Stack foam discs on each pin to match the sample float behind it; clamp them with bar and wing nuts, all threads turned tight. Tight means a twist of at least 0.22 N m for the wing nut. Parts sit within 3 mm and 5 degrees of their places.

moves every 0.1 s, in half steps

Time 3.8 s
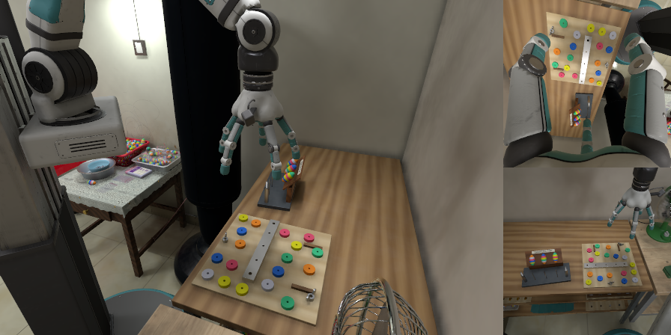C527 R504567393500600500458500591158t500410647i585472647m553573647r447573647l415472647e423446414

R498498499
R498504499
R498518499e500518500
R498534499e500536500
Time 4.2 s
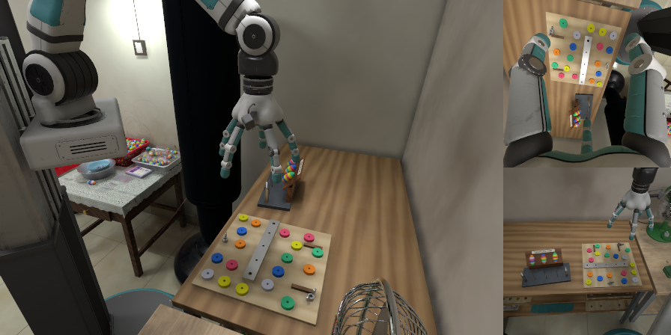C527 R504570393500600500458500591158t500410647i585472647m553573647r447573647l415472647e423448414

R497546501e500544500
R497550501e504544500
R498544499e503542499
R498538499e500540500
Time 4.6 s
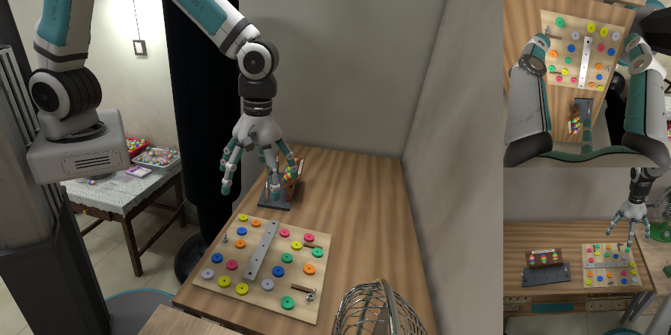C527 R504581393500600500458500591158t500410647i585472647m553573647r447573647l415472647e424457414

R498530499e496538500
R498518499e493530501
hold
hold
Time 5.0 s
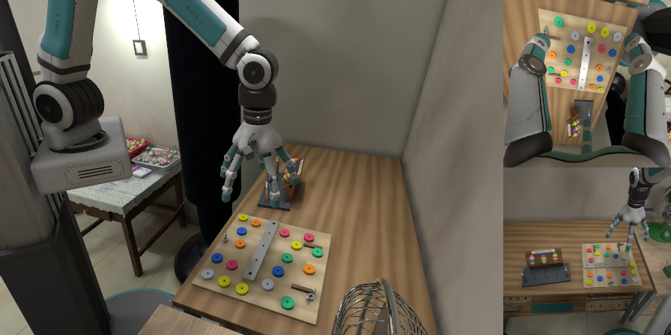C527 R504584393500600500458500591158t500410647i585472647m553573647r447573647l415472647e423463414

hold
hold
hold
E490488
E469463
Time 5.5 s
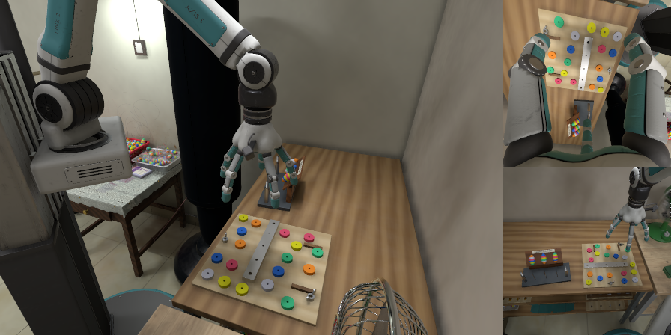C527 R504584393500600500458500591158t500410647i585472647m553573647r447573647l415472647e423463414

E447436
E437424
E446435
hold
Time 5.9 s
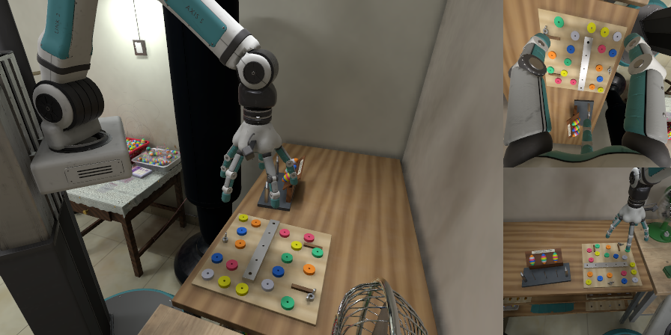C527 R504584393500600500458500591158t500410647i585472647m553573647r447573647l415472647e423463414

R498498500
hold
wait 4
Ri501500499l499500499
Ri508498496l492498496
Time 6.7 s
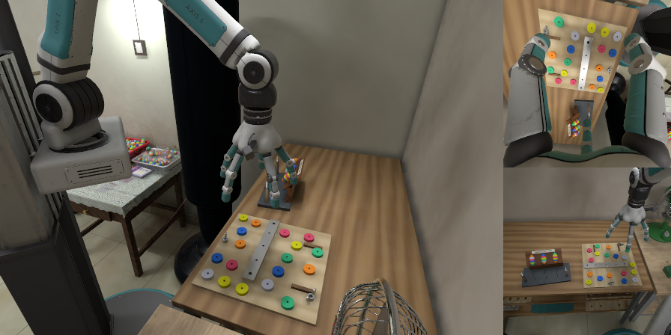C527 R504584393500600500458500591158t500410647i585472647m553573647r447573647l415472647e423463414

Ri516495491l484495491
Ri523492486l477492486
hold
Ri513496490l487496490
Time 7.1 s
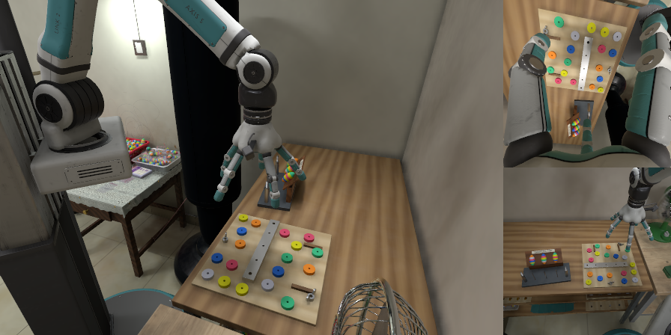C527 R504584393500600500458500591158t500410647i607465634m553573647r447573647l393465634e423463414

hold
hold
hold
R498502502500504500500t500503500m498498500r502498500
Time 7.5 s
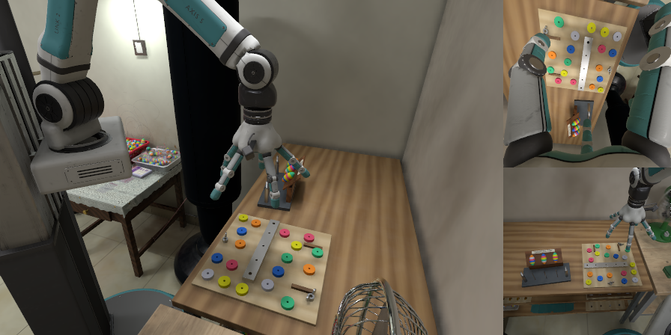C527 R504584393500600500458500591158t500410647i613464629m553573647r447573647l387464629e423463414

R495508503500508500500t500507500m496495500r504495500
R493514505500514500500t500509500m495492500r505492500
R493518505500518500500t500510500m494492500r506492500
R495520507500520500500t500509500m494491500r506491500
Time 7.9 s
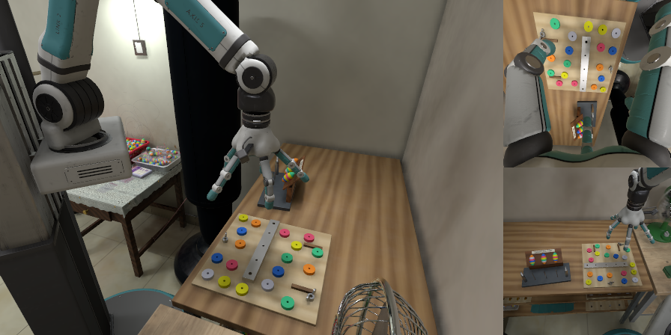C527 R503587394500600500467500594144t500420647i613464629m547565647r453565647l387464629e424464414

R493522509500522500500t500507500m494492500r506492500
R493524509500524498500t500505500m494491500r506491500
R493524509500524498500t500505500m494491500r506491500
R493524507500524500500t500506500m494491500r506491500
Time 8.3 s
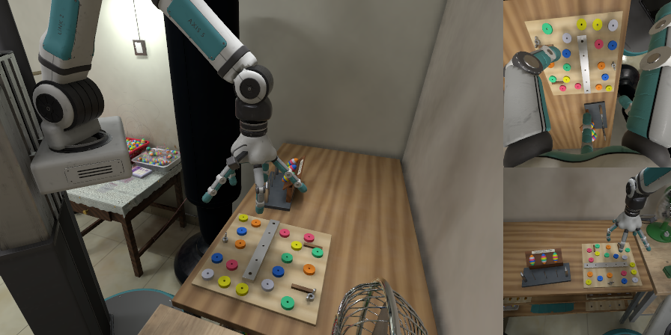C527 R502592396500600500484500599121t500428647i613464629m540554647r460554647l387464629e426464414

R493524509500522500500t500507500m493491500r507491500
R493524509500522500500t500508500m493491500r507491500
R491524509500524500500t500508500m493491500r507491500
R493524507500524500500t500508500m493491500r507491500
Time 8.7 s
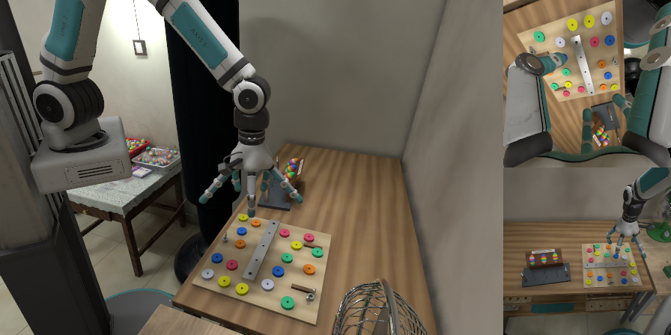C527 R501598398500600500501500600097t500438647i613464629m532544647r468544647l387464629e428466414

R493524509500524500500t500508500m493491500r507491500
R493524509500524500500t500508500m493490500r507490500
R491524509500524498500t500509500m493490500r507490500
R491524507500522498500t500510500m493490500r507490500
